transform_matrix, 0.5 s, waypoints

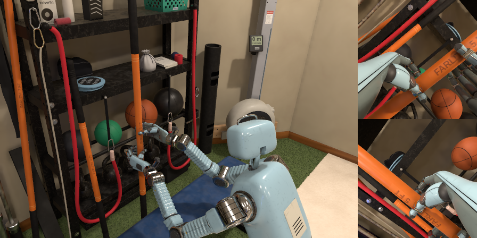R 868 69 851, 36 93 1, 93 -36 4, 31, tips 17 68 127, 24 116 128, 7 115 128, -11 115 123, -28 112 106. L 869 69 729, 46 -89 0, -89 -46 -6, 33, tips 17 -60 128, 25 -110 128, 6 -109 128, -11 -109 123, -28 -107 106. Camera -199 936 1660, 59 -65 -47, -73 -68 3
right matrix: -0.039 0.932 0.360 0.868 0.003 -0.361 0.933 0.069 0.999 0.038 0.011 0.851; gripper: 0.031; thumb: 0.017 0.068 0.127; index: 0.024 0.116 0.128; middle: 0.007 0.115 0.128; ring: -0.011 0.115 0.123; little: -0.028 0.112 0.106
left matrix: -0.051 -0.886 0.461 0.869 -0.028 -0.460 -0.887 0.069 0.998 -0.058 -0.002 0.729; gripper: 0.033; thumb: 0.017 -0.060 0.128; index: 0.025 -0.110 0.128; middle: 0.006 -0.109 0.128; ring: -0.011 -0.109 0.123; little: -0.028 -0.107 0.106

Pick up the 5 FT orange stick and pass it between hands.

right matrix: -0.038 0.934 0.355 0.868 0.002 -0.355 0.935 0.069 0.999 0.037 0.011 0.851; gripper: 0.016; thumb: 0.018 0.088 0.122; index: 0.023 0.097 0.125; middle: 0.007 0.104 0.125; ring: -0.011 0.111 0.122; little: -0.027 0.112 0.106
left matrix: -0.053 -0.889 0.455 0.868 -0.027 -0.455 -0.890 0.070 0.998 -0.060 0.000 0.730; gripper: 0.037; thumb: 0.017 -0.057 0.127; index: 0.025 -0.114 0.128; middle: 0.006 -0.113 0.128; ring: -0.011 -0.112 0.123; little: -0.028 -0.111 0.106
